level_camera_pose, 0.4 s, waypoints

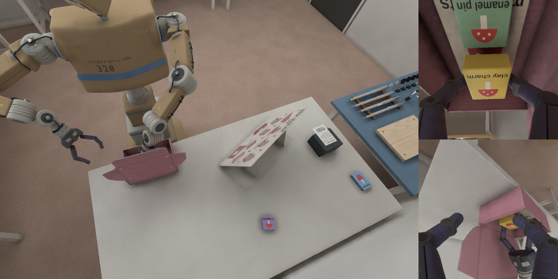R -516 883 405, 53 81 -27, 46 0 89, 72, tips 0 -45 146, 0 44 147. L -310 957 397, -41 91 -12, 29 0 -96, 48, tips 0 32 146, 0 -33 146. Base. Camera 1023, 2 88 48, 100 -2 0
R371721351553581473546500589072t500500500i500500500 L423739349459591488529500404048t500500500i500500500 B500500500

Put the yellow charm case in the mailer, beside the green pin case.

L423747349460591487530500405033t500481495i500527492
